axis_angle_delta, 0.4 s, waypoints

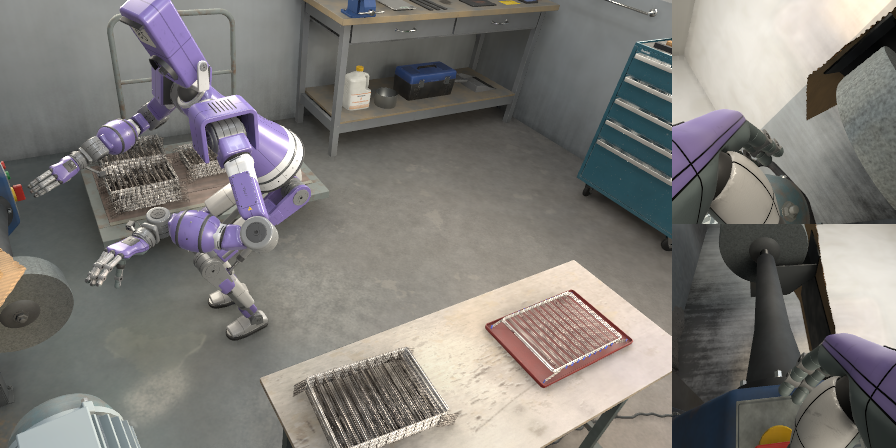R 595 -197 686, 85 -12 -52, 35 85 38, 60, tips 15 10 124, 21 85 125, 4 86 125, -12 83 122. L 522 375 735, 60 42 -68, -55 -41 -73, 96, tips 15 12 123, 21 -106 124, 4 -106 125, -13 -107 122. Base. Camera 624 1489 1738, -47 -64 -60, -84 53 10

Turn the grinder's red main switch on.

right position: 1.0 -1.1 -0.4; rotation: -0.83 -0.47 0.30 32.2; gripper: 4.4; thumb: 0.0 0.7 -0.1; index: 0.0 -0.8 0.0; middle: 0.0 -0.9 0.0; ring: 0.0 -0.7 0.0
left position: 0.0 0.1 0.0; rotation: 0.74 0.66 -0.15 0.5
base: 0.0 0.0 0.0
